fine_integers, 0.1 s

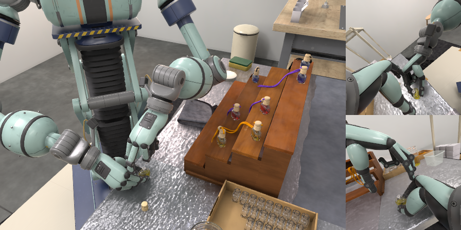R 487 34 15, -17 77 -61, 98 21 0, 5, tips 15 33 124, 15 61 125, 7 45 63, -10 43 56. L 494 41 86, 0 1 -100, -62 78 0, 86, tips 15 5 124, 23 -95 127, 6 -97 125, -10 -41 66. Camera 1019 -45 609, -77 24 -59, 31 95 -1
48677,3373,1493,-14669,-18110,-7157,522,1544,3284,12399,1540,6102,12549,651,4508,6265,-976,4253,5606,49415,4091,8604,-10342,29598,98,8633,1516,547,12445,2334,-9509,12651,610,-9662,12549,-998,-4060,6604

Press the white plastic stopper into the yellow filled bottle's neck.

48567,3551,1337,-14684,-18203,-7084,0,1648,4718,11927,1769,4581,12040,646,4517,6268,-973,4183,5654,51870,3791,10323,-8755,30068,-51,7065,1516,-591,12433,2329,-8912,12544,612,-8692,12548,-1000,-4075,6582
